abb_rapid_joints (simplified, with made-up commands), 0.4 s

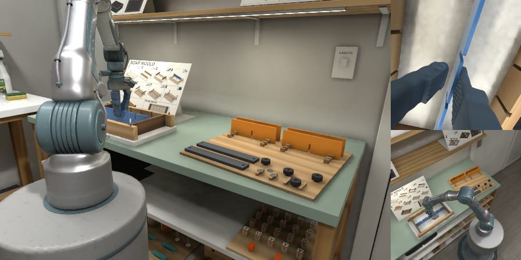R joints -25 26 103 0 52 -50, 511 228 69, 0 1 -100, -97 26 1, 13. Torso joints 104. Base. Camera -437 -474 359, 89 34 -30, 35 -94 1
MoveAbsJ [-25.2,25.5,102.7,0.5,51.7,-50.3], v10, fine, tool0;
g_MoveTo 12.6;
Set_torso [104.1];
Set_base [0.0,0.0,0.0];

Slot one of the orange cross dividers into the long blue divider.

MoveAbsJ [-25.2,24.8,102.7,0.5,52.4,-50.2], v20, fine, tool0;
g_MoveTo 18.0;
Set_base [0.2,-0.1,0.0];
